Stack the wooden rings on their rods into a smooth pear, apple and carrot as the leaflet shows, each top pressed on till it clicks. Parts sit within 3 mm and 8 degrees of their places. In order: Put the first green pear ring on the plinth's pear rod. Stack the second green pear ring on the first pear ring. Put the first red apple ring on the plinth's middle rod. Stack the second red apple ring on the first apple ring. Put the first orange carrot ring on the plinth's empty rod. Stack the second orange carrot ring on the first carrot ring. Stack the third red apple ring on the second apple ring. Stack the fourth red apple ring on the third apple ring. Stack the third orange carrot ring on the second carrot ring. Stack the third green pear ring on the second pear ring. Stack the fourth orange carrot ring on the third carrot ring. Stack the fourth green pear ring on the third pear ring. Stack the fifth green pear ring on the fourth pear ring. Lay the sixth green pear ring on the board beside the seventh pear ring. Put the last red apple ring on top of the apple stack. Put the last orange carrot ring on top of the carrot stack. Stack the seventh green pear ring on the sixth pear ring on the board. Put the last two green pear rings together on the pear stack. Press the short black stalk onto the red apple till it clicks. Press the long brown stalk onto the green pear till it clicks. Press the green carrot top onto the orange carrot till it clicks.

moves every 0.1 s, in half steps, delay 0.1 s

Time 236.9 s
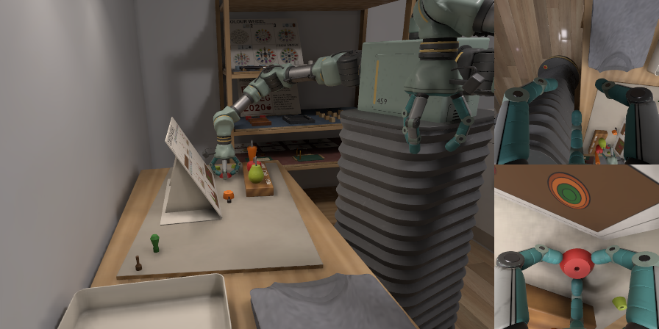C518 R472631597499600499496501600047t500469631i527516630m473517630e525530617 L582548408500600500424500435066t500541646i536479646m465480646e632511366

R503520502
R503514502
R503508502
R503504502
R503500502
R503498502
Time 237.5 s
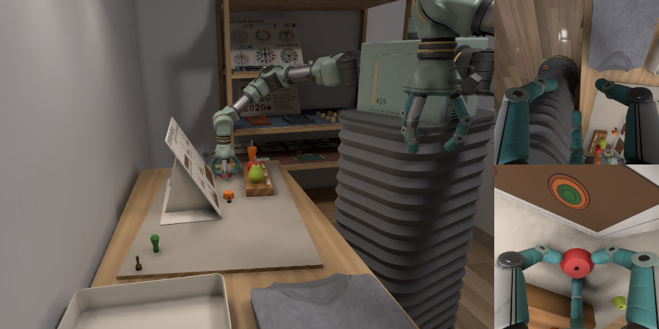C518 R472630597500600499496501600047t500469632i527516631m473516631e526530617 L581548408500600500424500435066t500541646i536479646m465480646e632511366

R504494500
R504492500
R504490500
R503488499
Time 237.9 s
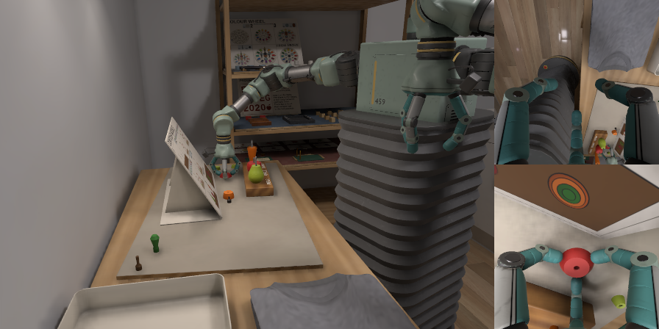C518 R472630598500600500496500600046t500469633i526516632m473515632e526529617 L581548408500600500424500435066t500541646i536479646m465480646e632511366

R503486499
R503484499
R503478499
R502476501
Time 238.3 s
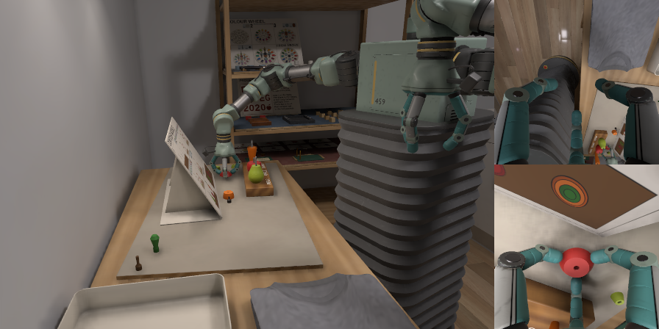C518 R472628598500600500496500600046t500469633i526516632m473515632e527529618 L581548408500600500424500435066t500541646i536479646m465480646e632511366

R498480508
R493488519
R484492537i486491492
R476496555m516492491
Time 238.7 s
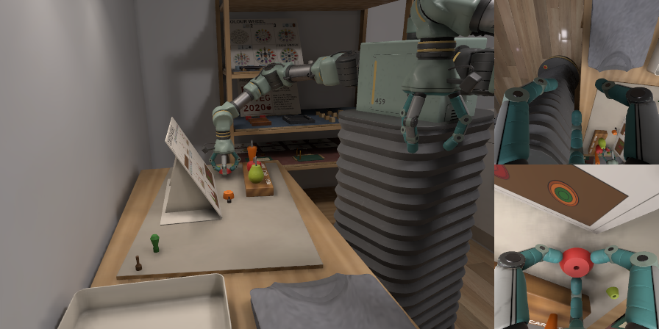C518 R471626600500600500496500600046t500469633i526516632m473515632e528528619 L581548408500600500424500435066t500541646i536479646m465480646e632511366

R468496572
R465498581
R464496583
R468496576
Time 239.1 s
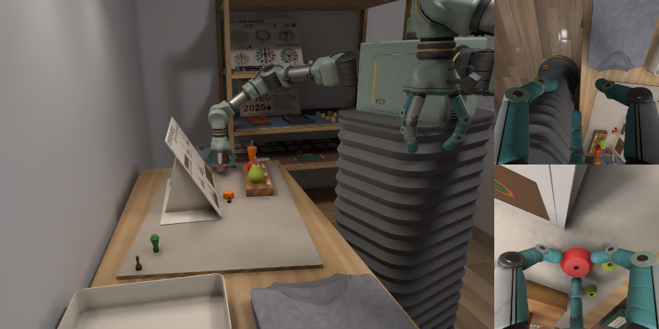C518 R466626611500600499496501600046t500469633i526516632m473515632e526529617 L581548408500600500424500435066t500541646i536479646m465480646e632511366

R474496559
R481496542
R491500523
R497504512t500509496i489493494m513494494
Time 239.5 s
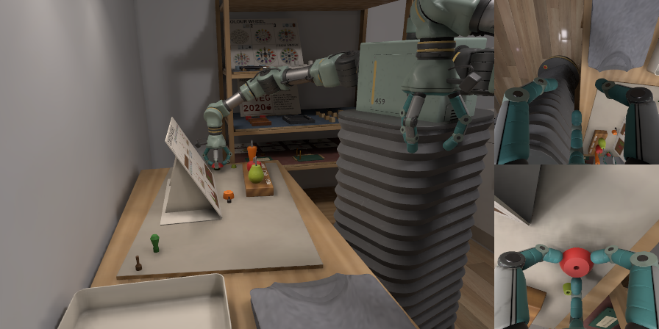C518 R461626621500600499496501600046t500469633i526516632m473515632e523532614 L581548408500600500424500435066t500541646i536479646m465480646e632511366

Rt500503499i496497499m505498499
Rt500499501i501500500m499500501
Rt500498502i502501502m498501503
Rt500496505i503502504m496502505
Rt500497504i503502504m497502504
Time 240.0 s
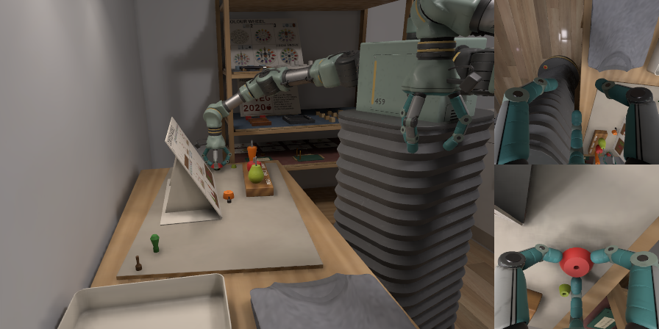C518 R461627622500600500496500600047t500468634i527516632m472516633e522533613 L581548408500600500424500435066t500541646i536479646m465480646e632511366

Ri503502504
Rt500499501i502501502m499501501
Rt500499500
hold
Rt500499500
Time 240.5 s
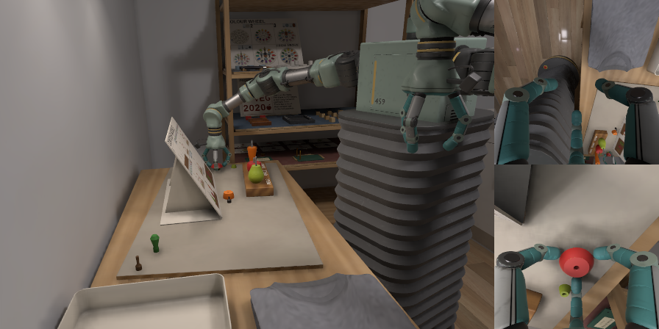C518 R461627622500600500496500600055t500465638i531518637m469518637e522533613 L581548408500600500424500435066t500541646i536479646m465480646e632511366

hold
hold
R503490499
R503478499
R503456499
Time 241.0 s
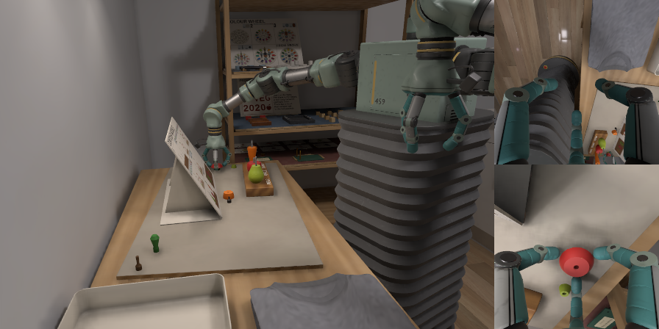C518 R461626622500600500496500600056t500464638i531518637m469518638e522533613 L581548408500600500424500435066t500541646i536479646m465480646e632511366

R503436499
R504426498
R504430500500502500500
R505450499500510500500
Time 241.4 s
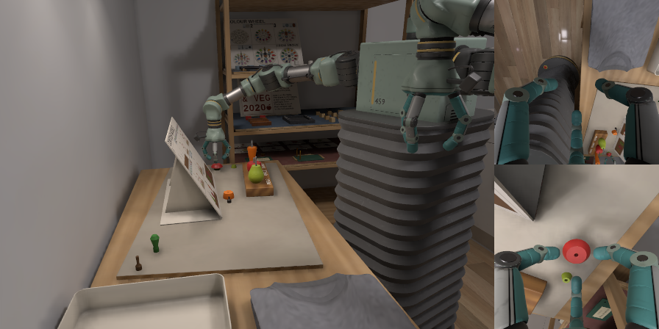C518 R461617622500600500496500600056t500464638i531518637m469518638e525529616 L581548408500600500424500435066t500541646i536479646m465480646e632511366

R504472498500518500500
R504488498500520500500
R503494499500518500500
R503496499
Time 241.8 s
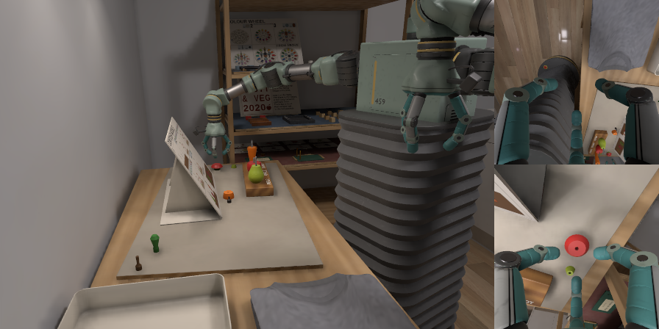C518 R461613622500600500505500600056t500464638i531518637m469518638e527527618 L581548408500600500424500435066t500541646i536479646m465480646e632511366

R503496499500506500500
hold
hold
Rt500499500
Rt500493504i506503504m495503504
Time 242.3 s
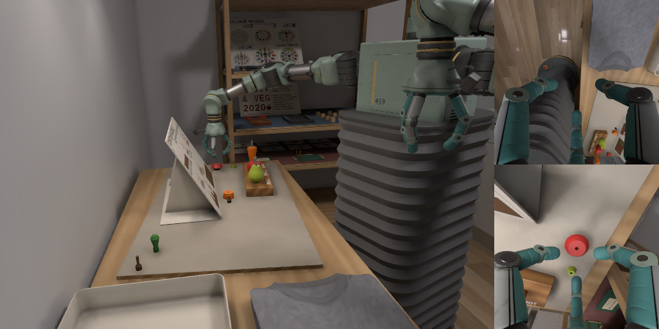C518 R461612622500600500508500600056t500464638i531518637m469518638e527527618 L581548408500600500424500435066t500541646i536479646m465480646e632511366

Rt500479510i518510510m482510510
Rt500465509i527515510m473516510
Rt500463504i533519505m467519505
Ri525514500m476514500
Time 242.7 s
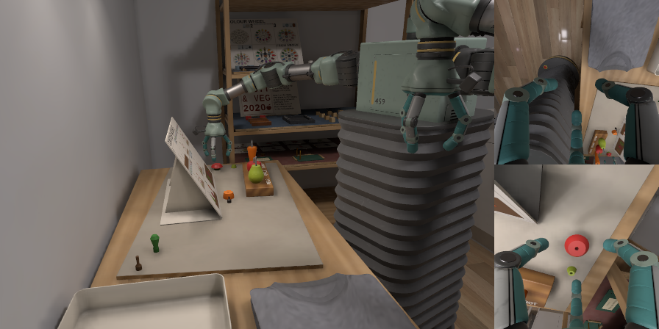C518 R461613622500600500508500600105t500437648i551530648m448530648e526527618 L581548408500600500424500435066t500541646i536479646m465480646e632511366

Rt500487498
hold
Rt500498500
hold
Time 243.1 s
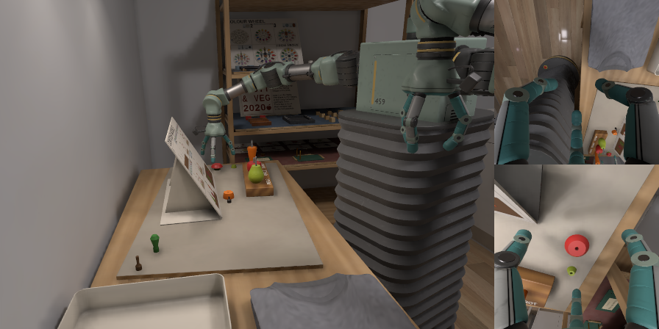C518 R461613622500600500508500600142t500418646i571541647m430540647e526527618 L581548408500600500424500435066t500541646i536479646m465480646e632511366

hold
R503496499500502500500t500506500i496498500m503498500
R503496499500504500500t500513500i490494500m510494500
Ri490494500
R503496499500504500500t500510499i491495499m509495499
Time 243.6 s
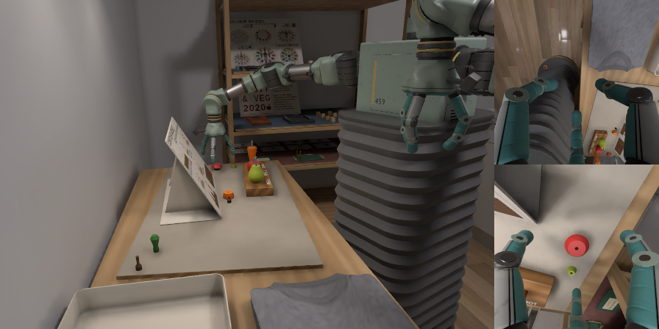C518 R461613622500600500509500600137t500424647i567538647m433538647e526527618 L581548408500600500424500435066t500541646i536479646m465480646e632511366

Rt500506500i491495500m509495500
Rt500505500i490495500m509495500
Rt500505500i490494500m510494500
Rt500506500i490494500m510495500
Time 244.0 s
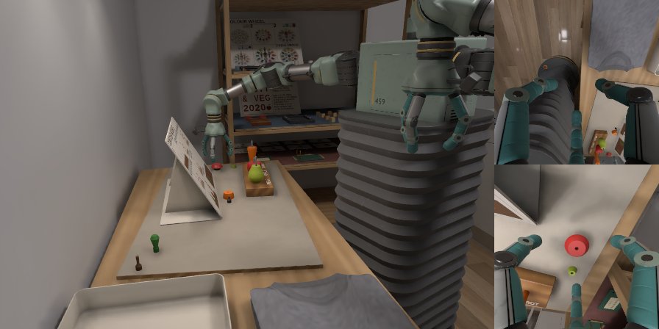C518 R461613622500600500511500599112t500434647i555532647m445531647e526527618 L581548408500600500424500435066t500541646i536479646m465480646e632511366

Rt500507500i490494500m510495500
Rt500508500i490494500m510494500
Rt500508500i490494500m510494500
Rt500509500i491495500m510494500
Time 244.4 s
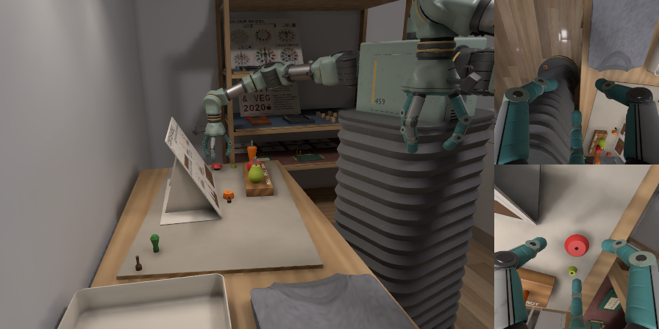C518 R461613622500600500511500599089t500442647i543525647m457525647e526527618 L581548408500600500424500435066t500541646i536479646m465480646e632511366

Rt500509500i496498500m504497500
Rt500509500i496498500m504498500
Rt500501500i497498499m503498499
Rt500510499i484491496m516491496
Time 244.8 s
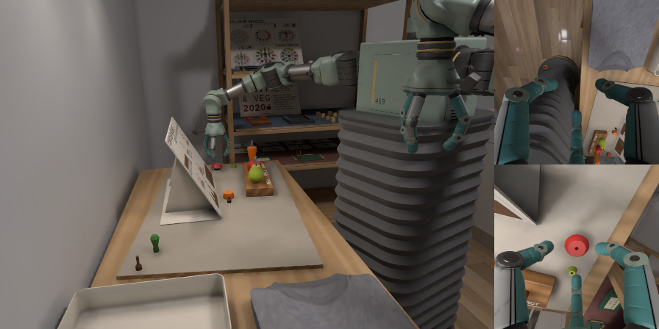C518 R461613622500600500511500599070t500453647i536521647m464520647e526527618 L581548408500600500424500435066t500541646i536479646m465480646e632511366

Rt500505500i499500500m501500500
hold
Rt500502501
Rt500501500
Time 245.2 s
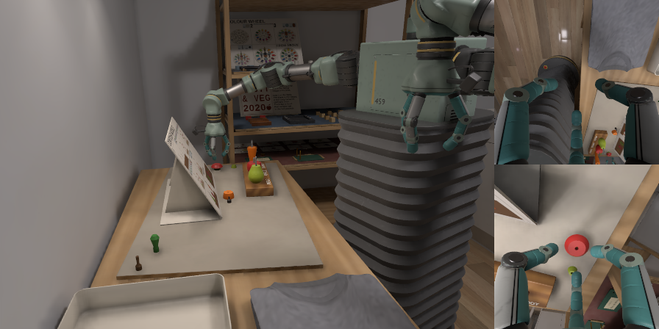C518 R461613622500600500511500599057t500460646i530518646m470518646e526527618 L581548408500600500424500435066t500541646i536479646m465480646e632511366

R504498498
R504516498i501500500m499500500
R503540499
R503558499
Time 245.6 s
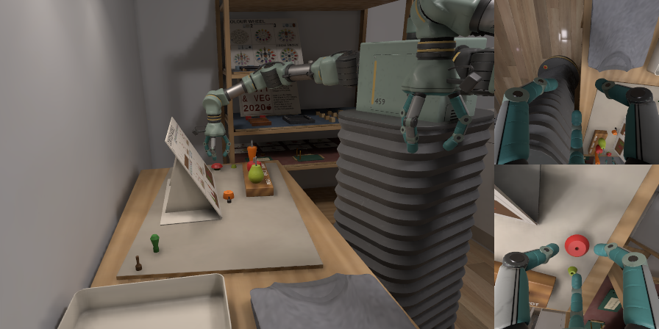C518 R461613622500600500511500599062t500461647i533520647m467520647e526527618 L581548408500600500424500435066t500541646i536479646m465480646e632511366

R503562499
R503550499
R503530499
R503512499
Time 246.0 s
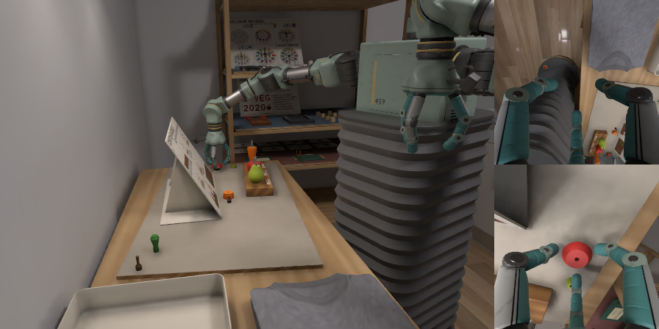C518 R461623622500600500511500599062t500461647i534519647m466519647e523531614 L581548408500600500424500435066t500541646i536479646m465480646e632511366

hold
hold
hold
Rt500502500i498499500m502499500
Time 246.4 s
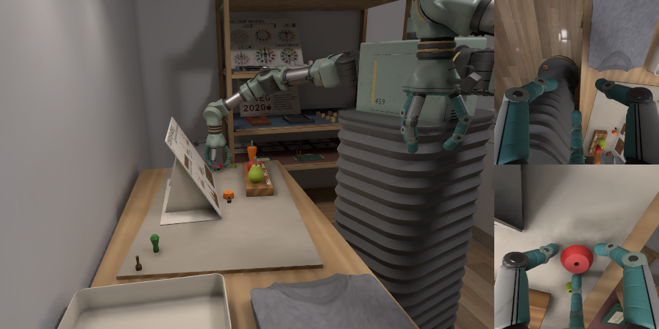C518 R461625622500600500511500599062t500461647i534519647m466519647e523532614 L581548408500600500424500435066t500541646i536479646m465480646e632511366

Rt500505500i496498500m505497500
hold
Rt500505500i496498500m505497500
Rt500505500i496497500m504498500
Rt500502500i498499500m501500500
Rt500503499i496497498m505497498
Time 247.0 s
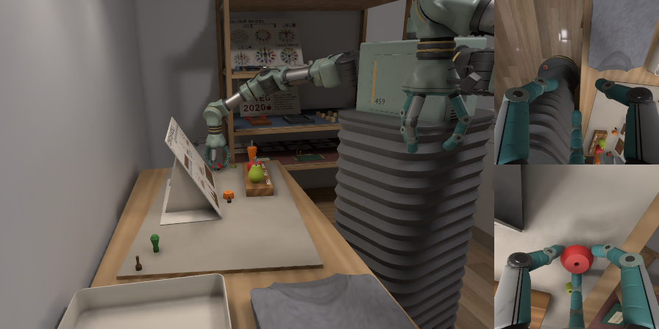C518 R461625622500600500511500599051t500467647i530517647m471517647e523532614 L581548408500600500424500435066t500541646i536479646m465480646e632511366

Rt500503499i494497498m506496498
Rt500505499i493496498m507495498
hold
Ri494497499m506497499
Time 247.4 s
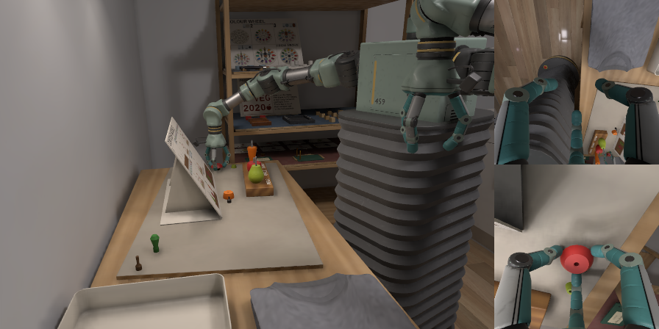C518 R461625622500600500511500599050t500467647i529516646m472516646e523532614 L581548408500600500424500435066t500541646i536479646m465480646e632511366

hold
Rm506497498
hold
hold
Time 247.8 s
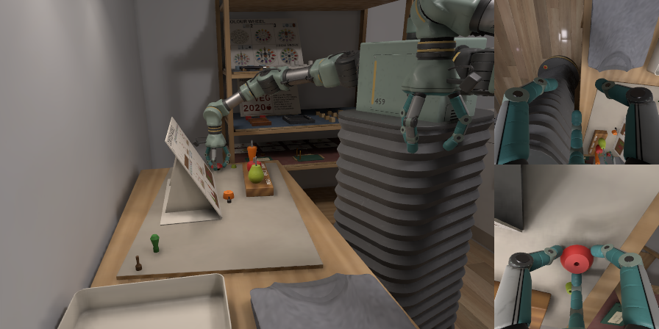C518 R461625622500600500511500599049t500467647i529517647m472516647e523532614 L581548408500600500424500435066t500541646i536479646m465480646e632511366

R503494499
R503492499
R503486499
R503480499
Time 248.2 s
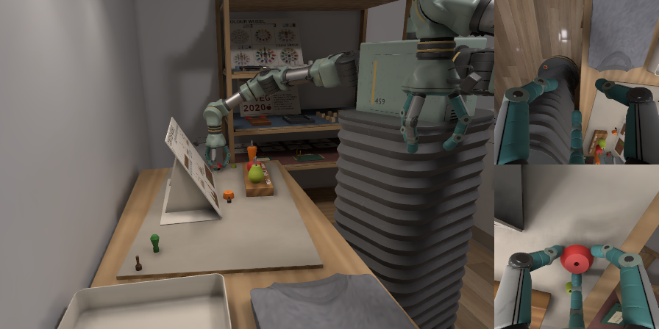C518 R461625622500600500511500599049t500467647i529517647m472516646e523532614 L581548408500600500424500435066t500541646i536479646m465480646e632511366

R503468499
R503456499
R503442499
R504426498
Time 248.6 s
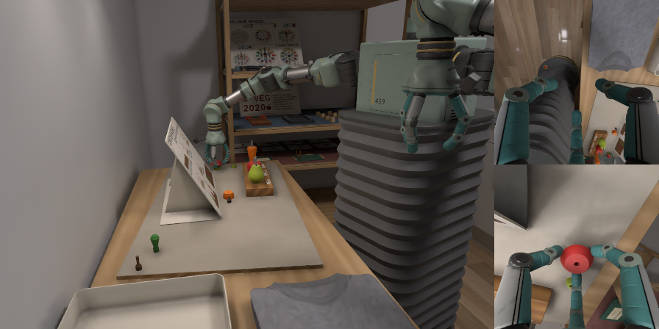C518 R461621622500600500511500599049t500467647i529517647m472516646e524530615 L581548408500600500424500435066t500541646i536479646m465480646e632511366

R508400495500502500500
R513378489
R526366481
R541368471
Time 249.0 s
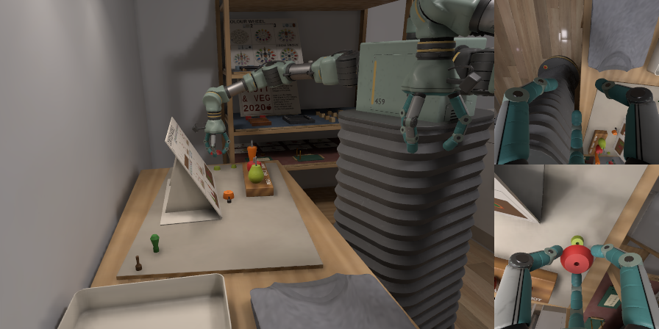C518 R461607621500600500511500599049t500467647i529517647m472516646e529525620 L581548408500600500424500435066t500541646i536479646m465480646e632511366

R560380455
R577398439
R592424425
R602448417e559502534 Le498500499
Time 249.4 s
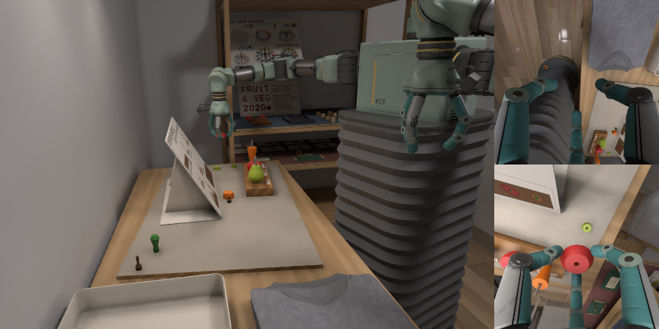C518 R470587615500600500512500599049t500467647i529517647m472516646e539520628 L581548408500600500424500435066t500541646i536479646m465480646e632511366

R610470412
R612488409
R614506408
R613522407
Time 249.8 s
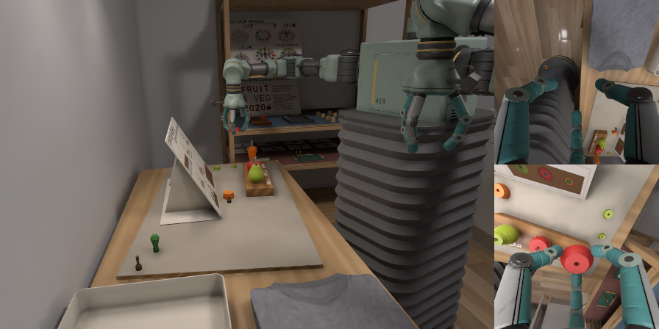C518 R486580601499600500512500599049t500467647i529517647m472516646e549520633 L581548408500600500424500435066t500541646i536479646m465480646e632511366

R607544413e521512508 Le497500501
R594564422
R569576444
R544574466
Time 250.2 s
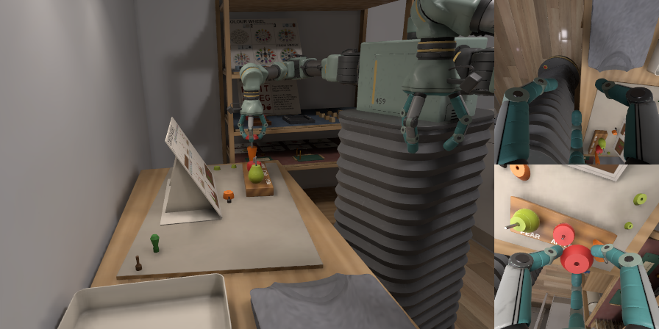C518 R503586587500600501512500599049t500467647i529517647m472516646e554522635 L581548408500600500424500435066t500541646i536479646m465480646e632511366

R524552484
hold
hold
hold
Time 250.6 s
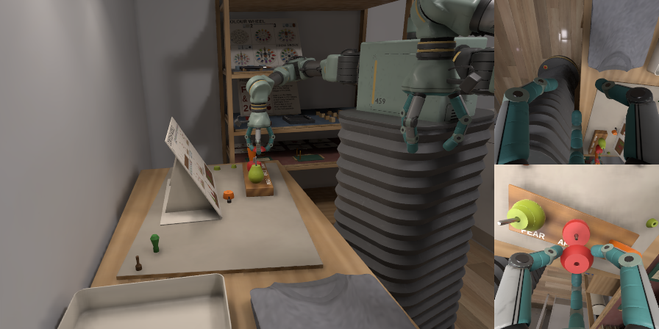C518 R509596582500600500512500599049t500467647i529517647m472516646e553522635 L581548408500600500424500435066t500541646i536479646m465480646e632511366

hold
hold
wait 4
R489500495
R477504491
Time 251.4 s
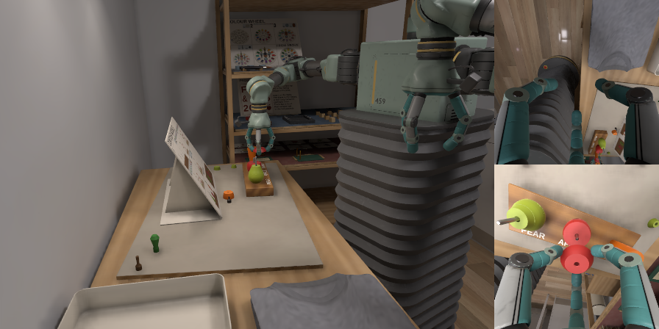C518 R509597582500600500512500599049t500467647i529517647m472516646e553522635 L581548408500600500424500435066t500541646i536479646m465480646e632511366

R469508486
R469512486
R478520489
R489526495
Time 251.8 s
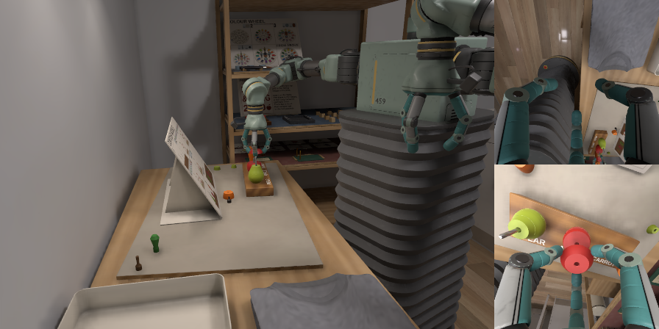C518 R504598580500600500512500599049t500467647i529517647m472516646e548522633 L581548408500600500424500435066t500541646i536479646m465480646e632511366

R498526499
R503520499
R503518499t500505498m505496499
R503518499
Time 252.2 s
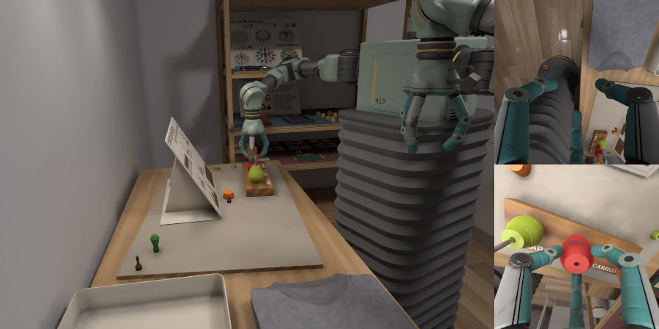C518 R503603580500600500512500599049t500467647i529517647m472516646e546522631 L581548408500600500424500435066t500541646i536479646m465480646e632511366

R503518499
R503516499
R502512501
R502510501t500504499i496497499m505497499
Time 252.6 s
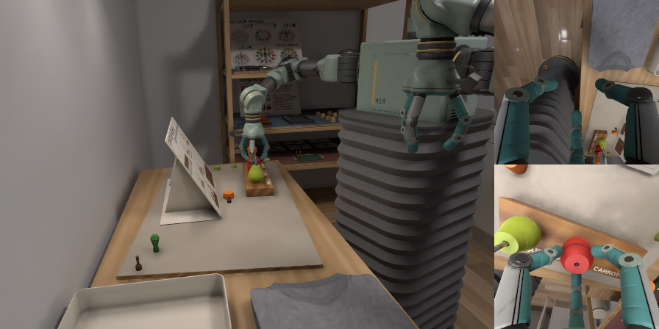C518 R503606580500600500512500599049t500468646i529517647m472516647e545522631 L581548408500600500424500435066t500541646i536479646m465480646e632511366

Rt500501500i498499500m502499500
Rt500499500i501500500m499500500
Rt500498500i502501500m498501500
Rt500497500i503502500m497502500
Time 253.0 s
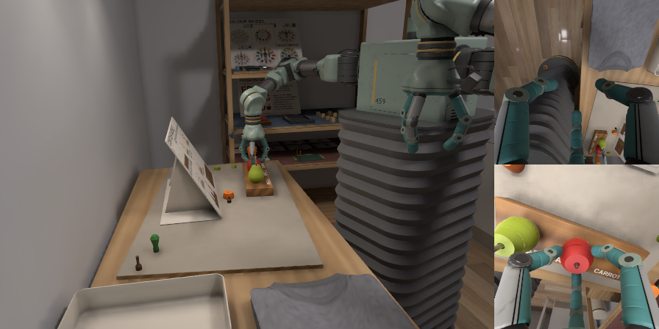C518 R503608580500600500512500599051t500467646i529517647m471516647e544522631 L581548408500600500424500435066t500541646i536479646m465480646e632511366

Rt500496500i504502500m496502500
Rm496502500
Ri502501500
Rt500499500
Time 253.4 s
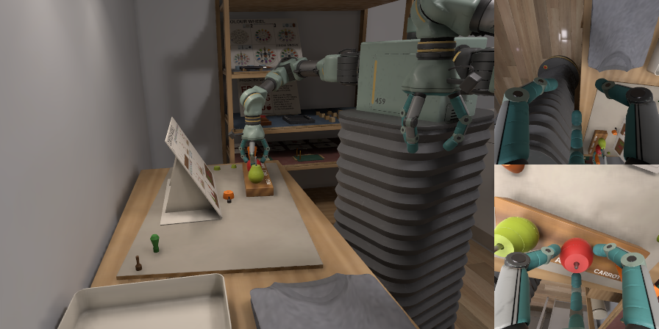C518 R503608580500600500512500599059t500463646i533519647m467518647e544522631 L581548408500600500424500435066t500541646i536479646m465480646e632511366

Rm500501499
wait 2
R503490499
R503480499
R503462499
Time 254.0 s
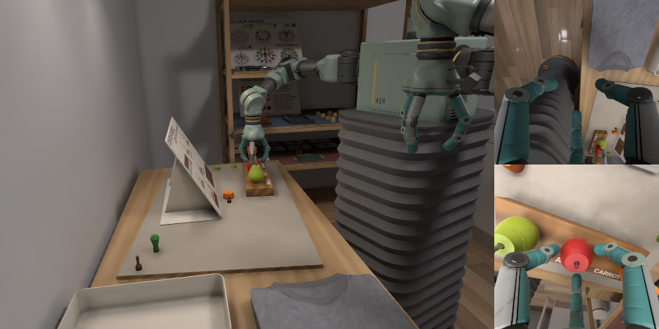C518 R503607580500600500512500599061t500462646i533519647m467519646e544522631 L581548408500600500424500435066t500541646i536479646m465480646e632511366

R500448496500502500500t500504500i496497500m503498500
R486430473500512500500t500505500i495497500m504498500
R471422447500524500500m504498500
R452434417500534500500i497499499m502499500
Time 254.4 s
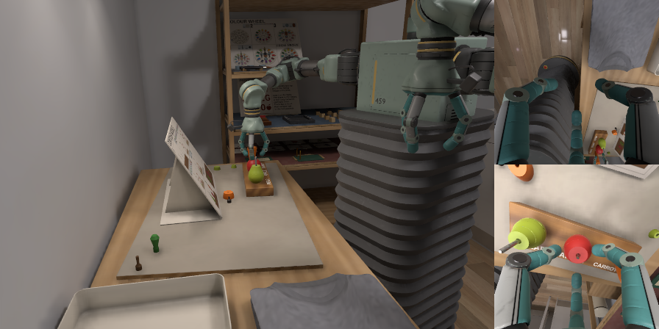C518 R501599578500600499515501599054t500466646i530517647m469518646e545522631 L581548408500600500424500435066t500541646i536479646m465480646e632511366

R440454398500538500500t500505499i494496498m506497499
R434476385500538500500t500501500i500499500m501499500
R432494381500538500500t500499500i501500500e386488403 Le500500500
R435516383500540500500e392492397
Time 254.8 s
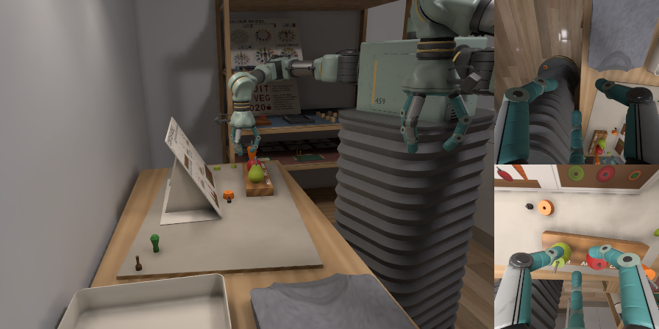C518 R491592561500600500536500593046t500469646i527515646m473516646e531521622 L581548408500600500424500435066t500541646i536479646m465480646e632511366

R438536390502540501500
R448566408502540501500
R460590427499538502500
R476594455499534502500
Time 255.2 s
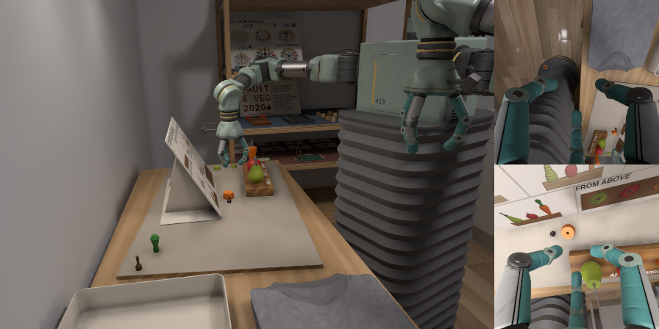C518 R481599544501600501556499583050t500467646i528516646m472516646e514521605 L581548408500600500424500435066t500541646i536479646m465480646e632511366

R488582477499526502500
R496554491499516502500
hold
hold
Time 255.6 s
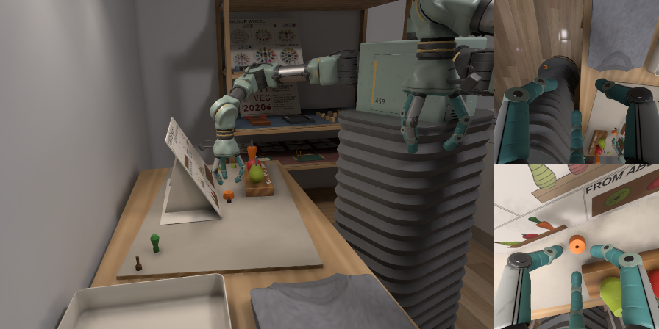C518 R478612539500600500567499574050t500467646i528516646m472516646e509527598 L581548408500600500424500435066t500541646i536479646m465480646e632511366

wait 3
R502498501
hold
R502498504
hold
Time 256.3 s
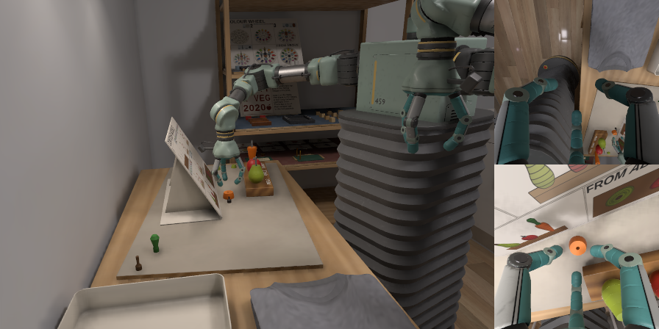C518 R478613539500600500567500574050t500467646i528516646m472516646e509528597 L581548408500600500424500435066t500541646i536479646m465480646e632511366

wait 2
R503498499
hold
R503502499
R502524501
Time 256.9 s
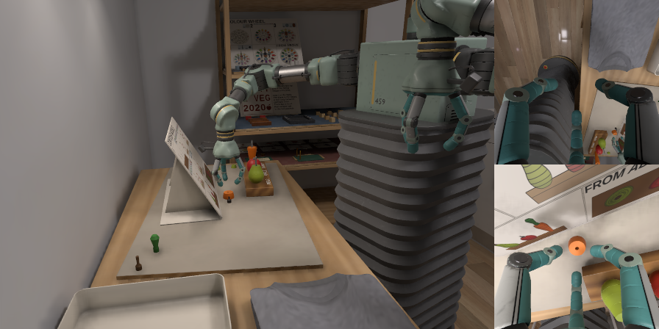C518 R478613540500600500567500574050t500467646i528516646m472516646e509528598 L581548408500600500424500435066t500541646i536479646m465480646e632511366

R502548501
R503556502
R503548502
R503538499
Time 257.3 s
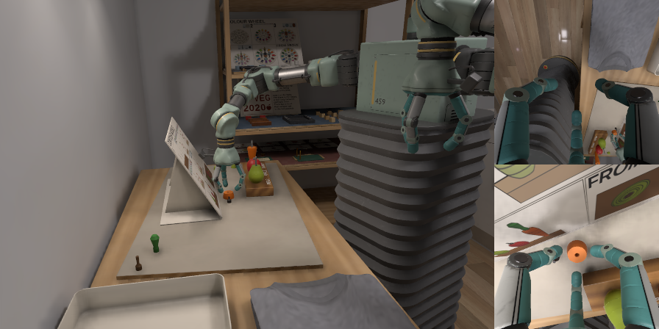C518 R478620540500600500567500574050t500467646i528516646m472516646e509531596 L581548408500600500424500435066t500541646i536479646m465480646e632511366

R503532499
R503524499
R502516501
hold
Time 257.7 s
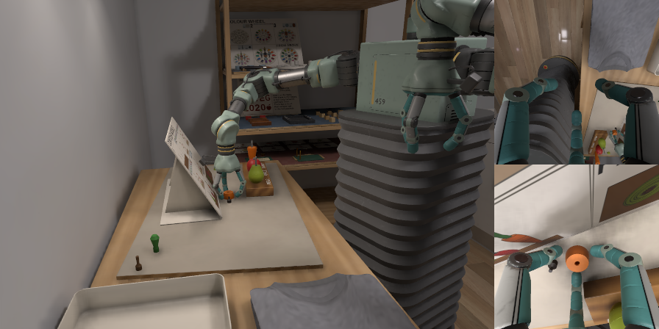C518 R479626540500600500567500574050t500467646i528516646m472516646e509534595 L581548408500600500424500435066t500541646i536479646m465480646e632511366

hold
hold
Rt500504500i497498500m503498500
hold
Rt500504500
